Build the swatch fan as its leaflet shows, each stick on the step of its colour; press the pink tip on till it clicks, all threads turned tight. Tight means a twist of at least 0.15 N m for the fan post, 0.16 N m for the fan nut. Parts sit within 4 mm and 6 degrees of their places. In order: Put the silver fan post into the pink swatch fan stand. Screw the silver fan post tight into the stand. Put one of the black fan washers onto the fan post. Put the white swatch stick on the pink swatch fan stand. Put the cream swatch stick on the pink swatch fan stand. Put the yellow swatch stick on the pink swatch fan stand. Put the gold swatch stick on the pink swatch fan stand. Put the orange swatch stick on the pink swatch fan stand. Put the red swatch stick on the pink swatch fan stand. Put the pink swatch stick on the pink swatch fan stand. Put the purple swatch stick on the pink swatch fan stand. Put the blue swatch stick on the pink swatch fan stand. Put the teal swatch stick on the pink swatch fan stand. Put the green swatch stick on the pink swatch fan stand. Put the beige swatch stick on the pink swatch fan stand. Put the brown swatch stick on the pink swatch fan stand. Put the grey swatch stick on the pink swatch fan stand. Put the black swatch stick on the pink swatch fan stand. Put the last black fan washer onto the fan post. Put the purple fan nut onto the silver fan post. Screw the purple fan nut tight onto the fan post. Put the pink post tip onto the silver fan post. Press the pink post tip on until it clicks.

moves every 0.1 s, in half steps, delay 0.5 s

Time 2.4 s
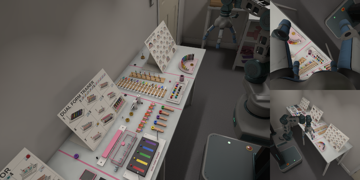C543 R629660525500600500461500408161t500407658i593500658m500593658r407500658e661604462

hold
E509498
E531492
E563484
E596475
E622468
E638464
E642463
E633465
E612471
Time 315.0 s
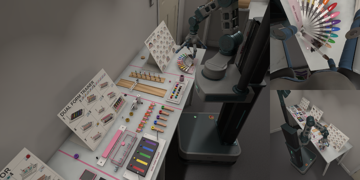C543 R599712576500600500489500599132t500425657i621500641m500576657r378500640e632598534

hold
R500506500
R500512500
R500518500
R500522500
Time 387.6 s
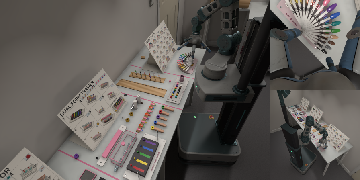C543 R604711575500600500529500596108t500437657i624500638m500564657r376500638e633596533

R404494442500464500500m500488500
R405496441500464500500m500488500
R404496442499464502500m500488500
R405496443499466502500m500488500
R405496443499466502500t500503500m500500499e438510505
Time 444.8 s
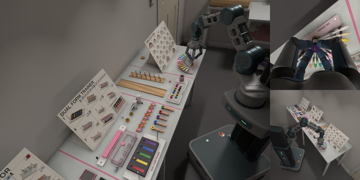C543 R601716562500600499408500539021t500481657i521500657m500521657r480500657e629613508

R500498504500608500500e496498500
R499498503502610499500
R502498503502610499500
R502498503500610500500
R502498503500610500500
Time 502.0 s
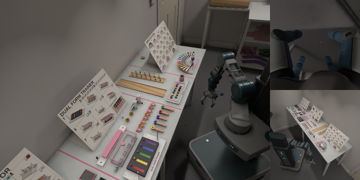C543 R648838547500600500404500473100t500440657i560500657m500559658r440500657e651703527

R500534500e500536500
R499536498e500536500
R499530498e500530500
R500522500e500522500
R500520500e500522500
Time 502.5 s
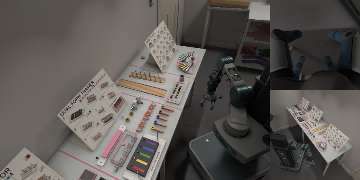C543 R648848547500600500404500473100t500440657i560500657m500559658r440500657e651713527

R500522500e500524500
R500526500e500526500
R500528500e500528500
R500530500e500530500
R500528500e500530500
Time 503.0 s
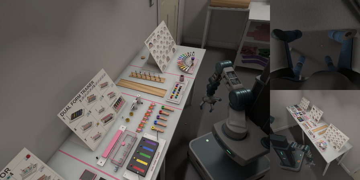C543 R648856547500600500404500473100t500440657i560500657m500559658r440500657e651721527

R500528500e500530500
R500530500e500530500
R500530500e500532500
R500530500e500532500
R502526499e500528500
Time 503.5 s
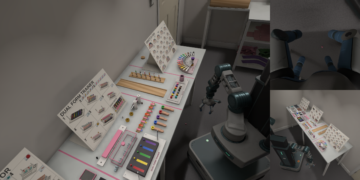C543 R648863547500600500404500473100t500440657i560500657m500559658r440500657e651728527

R500522500e501524497
R500514500e502516495
R500508500e501508497
Re500504500
hold
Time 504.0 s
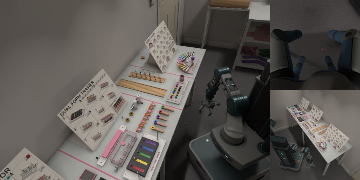C543 R648871547500600500404500473100t500440657i560500657m500559658r440500657e651736527

hold
R500504500
R500516500e500516500
R500532500e500534500
R500546500e499548503
R500552500e498552505
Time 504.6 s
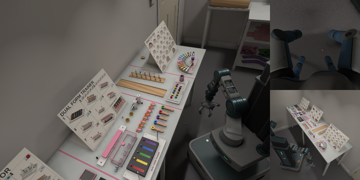C543 R648874547500600500404500473100t500440657i560500657m500559658r440500657e651740526

R500548500e499546503
R500542500e500542500
R500538500e500540500
R500536500e500538500
R500528500e501530497
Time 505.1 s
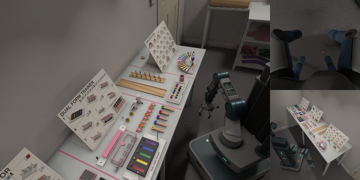C543 R648883547500600500404500473100t500440657i560500657m500559658r440500657e651749527

R500516500e502518495
Re501506497
hold
hold
hold
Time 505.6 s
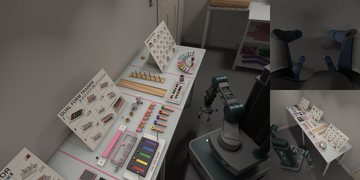C543 R648893547500600500404500473100t500440657i560500657m500559658r440500657e651757527

R489504501t500504500i496500500m500496500r504500500
R477506504499500503500t500512500i488500500m500488500r512500500
R458512507t500512500i488500500r512500500
R441518510500500500500t500512500i488500500m500488500r512500500
R426524511t500512500i488500500m500488500r512500500
R422526512t500512500i488500500m500488500r512500500
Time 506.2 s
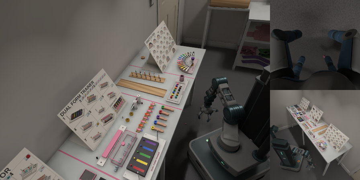C543 R648894547500600500404500473100t500440657i560500657m500559658r440500657e651759526

R422530512t500512500i488500500m500487500r512500500
R420532513t500512500i488500500m500487500r512500500
R422536512t500512500i488500500m500487500r512500500
R426540511t500504500m500496500
R435542511t500503499i494500498m500494498r506500498
